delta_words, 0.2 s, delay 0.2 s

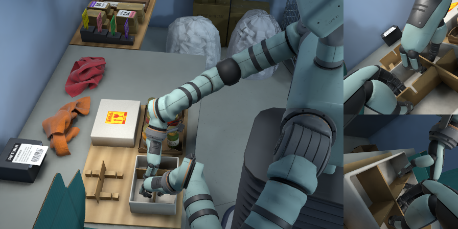R -79 982 709, -32 95 -2, -2 -3 -100, 15, tips 12 26 104, 18 53 106, 3 53 106. L -57 983 632, -1 98 19, 99 3 -10, 15, tips 12 -25 105, 18 -53 105, 4 -53 106. Base. Camera 1037, 0 72 70, 100 1 0

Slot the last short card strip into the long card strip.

R left 1 up 13 open 1t500500500i500500500m500500500 L up 16 open 1t500500500i500500500m500500500 B500500500
